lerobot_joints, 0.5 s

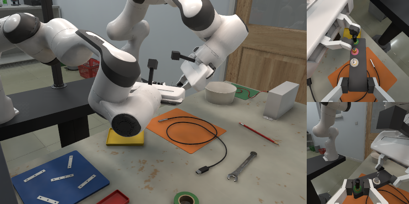R joints -139 -72 134 56 124 121 65, 664 85 195, -57 82 1, 82 57 0, 18. L joints 6 37 2 80 34 84 55, 697 165 184, -36 -54 -76, -84 54 1, 32. Camera 1263 -412 499, -71 56 -43, 62 79 2
{"right_j1.pos": -139.3, "right_j2.pos": -71.6, "right_j3.pos": 133.8, "right_j4.pos": 55.5, "right_j5.pos": 124.0, "right_j6.pos": 121.4, "right_j7.pos": 65.1, "right_grip.pos": 22, "left_j1.pos": 5.6, "left_j2.pos": 36.7, "left_j3.pos": 2.0, "left_j4.pos": 80.4, "left_j5.pos": 34.5, "left_j6.pos": 84.3, "left_j7.pos": 54.6, "left_grip.pos": 40}

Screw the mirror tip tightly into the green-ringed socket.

{"right_j1.pos": -139.2, "right_j2.pos": -71.6, "right_j3.pos": 133.8, "right_j4.pos": 55.6, "right_j5.pos": 124.0, "right_j6.pos": 121.4, "right_j7.pos": 65.0, "right_grip.pos": 0, "left_j1.pos": 5.6, "left_j2.pos": 36.7, "left_j3.pos": 2.0, "left_j4.pos": 80.3, "left_j5.pos": 34.5, "left_j6.pos": 84.3, "left_j7.pos": 54.6, "left_grip.pos": 0}
